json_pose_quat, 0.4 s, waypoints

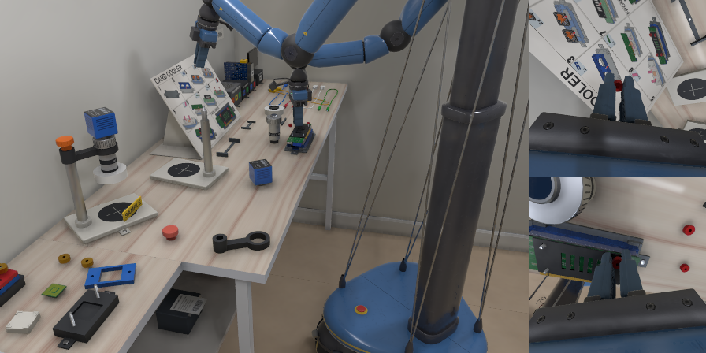R 432 175 61, 0 0 -100, 89 -46 0, 13. L 600 461 286, 31 15 -94, -94 18 -28, 13. Base. Camera -806 1163 646, 74 -50 -45, -57 -82 -2
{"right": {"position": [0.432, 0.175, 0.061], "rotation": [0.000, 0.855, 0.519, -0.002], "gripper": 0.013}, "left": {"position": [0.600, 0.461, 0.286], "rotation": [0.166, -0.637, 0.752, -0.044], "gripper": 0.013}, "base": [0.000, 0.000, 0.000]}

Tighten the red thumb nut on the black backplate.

{"right": {"rotation": [0.000, 0.864, 0.504, -0.002], "gripper": 0.028}, "left": {"gripper": 0.000}}
